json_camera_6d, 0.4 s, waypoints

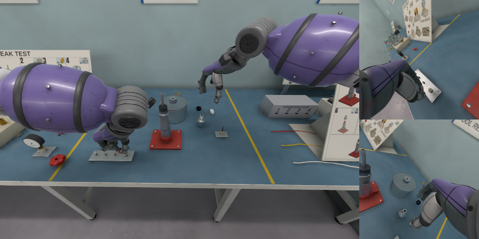R 109 -92 502, 0 76 65, -49 -57 67, 62, tips 15 8 125, 24 85 126, 6 85 126, -10 40 66. L -194 95 445, 0 76 65, 95 20 -24, 7, tips 15 -29 124, 16 -58 126, 7 -45 65, -10 -42 58. Base. Head 0 40. Camera 418, 0 -77 -64
{"right": {"position": [0.109, -0.092, 0.502], "rotation": [-0.874, 0.312, -0.372, -0.486, -0.566, 0.667], "gripper": 0.062, "thumb": [0.015, 0.008, 0.125], "index": [0.024, 0.085, 0.126], "middle": [0.006, 0.085, 0.126], "ring": [-0.010, 0.040, 0.066]}, "left": {"position": [-0.194, 0.095, 0.445], "rotation": [0.311, -0.614, 0.725, 0.950, 0.202, -0.237], "gripper": 0.007, "thumb": [0.015, -0.029, 0.124], "index": [0.016, -0.058, 0.126], "middle": [0.007, -0.045, 0.065], "ring": [-0.010, -0.042, 0.058]}, "base": [0.000, 0.000, 0.000], "head": [0.002, 0.699]}

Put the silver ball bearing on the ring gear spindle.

{"right": {"position": [0.109, -0.091, 0.503], "rotation": [-0.874, 0.311, -0.372, -0.485, -0.565, 0.667], "gripper": 0.062, "thumb": [0.015, 0.008, 0.125], "index": [0.024, 0.085, 0.126], "middle": [0.006, 0.085, 0.126], "ring": [-0.010, 0.041, 0.066]}, "left": {"position": [-0.165, 0.034, 0.415], "rotation": [0.696, -0.416, 0.585, 0.702, 0.568, -0.430], "gripper": 0.000, "thumb": [0.015, -0.037, 0.123], "index": [0.017, -0.050, 0.123], "middle": [0.007, -0.045, 0.065], "ring": [-0.010, -0.041, 0.058]}, "base": [0.000, 0.000, 0.000], "head": [0.000, 0.699]}
